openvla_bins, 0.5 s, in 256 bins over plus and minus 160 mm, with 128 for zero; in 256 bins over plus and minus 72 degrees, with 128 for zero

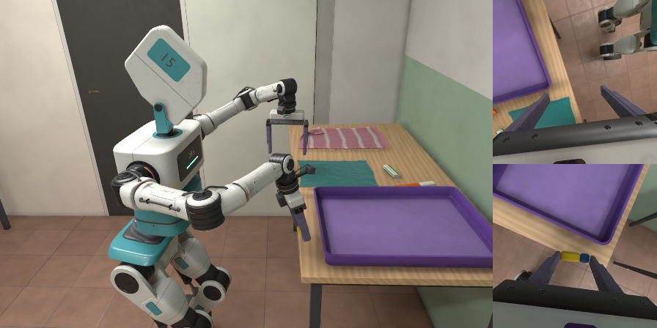R 183 216 1214, 31 84 45, 20 41 -89, 74. L 165 -54 1488, 5 90 43, -97 -5 22, 128. Base. Camera 813, -5 -90 -43

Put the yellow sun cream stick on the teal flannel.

45 129 103 129 141 135 145 128 128 128 128 128 128 255 128 128 128
